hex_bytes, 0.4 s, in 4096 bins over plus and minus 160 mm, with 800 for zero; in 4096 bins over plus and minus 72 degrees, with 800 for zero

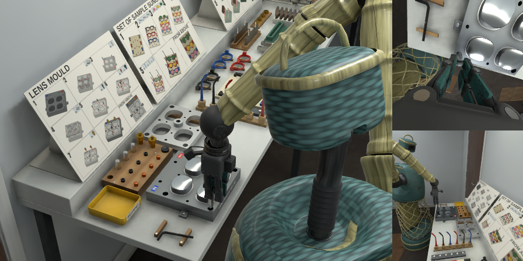R 48 1011 1105, 0 100 0, 42 0 91, 15. Base. Camera 1115, 0 59 81, 100 1 0

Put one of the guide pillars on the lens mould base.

80F7FA878800800800FFF800800800
